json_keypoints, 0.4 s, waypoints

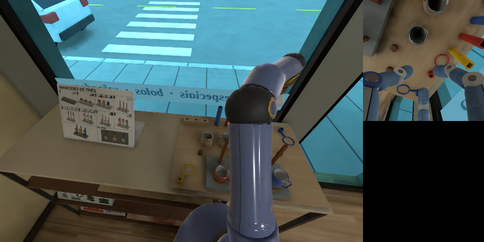R 563 -135 218, 8 0 -100, 100 1 8, 37, tips 0 -27 146, 23 13 146, -24 14 147. Base. Camera 20 161 699, 69 9 -72, 12 -99 0
{"arm": {"points": [553.1, -134.3, 337.4, 534.5, -135.1, 215.5, 591.8, -134.3, 220.3], "thumb": [0.0, -26.6, 146.2], "index": [23.1, 12.9, 146.2], "middle": [-23.6, 13.5, 146.5]}, "base": [0.0, 0.0, 0.000]}

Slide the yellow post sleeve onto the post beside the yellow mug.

{"arm": {"points": [677.2, -91.2, 285.9, 652.7, -92.8, 165.0, 710.6, -92.0, 167.1], "thumb": [0.0, -26.6, 146.0], "index": [23.8, 13.2, 146.0], "middle": [-24.4, 13.7, 146.3]}, "base": [-0.1, -0.1, 0.000]}
